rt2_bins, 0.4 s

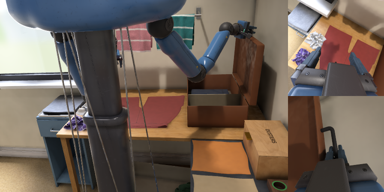R 607 -705 1266, 62 -77 -15, -1 -20 98, 16. L 490 144 1106, 57 21 -80, 34 -94 0, 94. Base. Camera -977 -334 1516, 91 18 -38, 16 -98 -8

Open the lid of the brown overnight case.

0 129 130 121 130 131 126 169 128 128 128 128 128 128 0 128 128 128
